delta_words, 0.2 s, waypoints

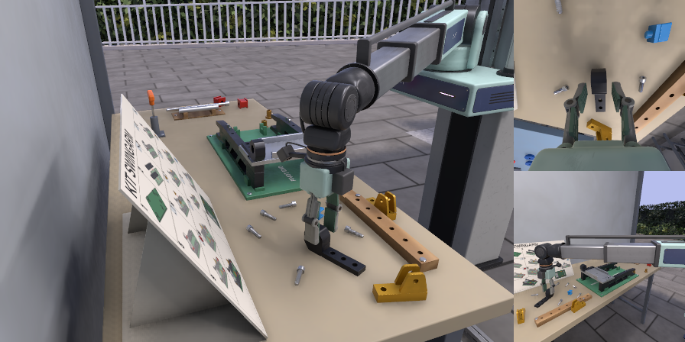R 106 388 577, 0 100 0, 73 0 69, 42. Base. Camera 1237, -1 43 91, 100 3 0

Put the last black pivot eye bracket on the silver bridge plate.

R down 5 B500500500
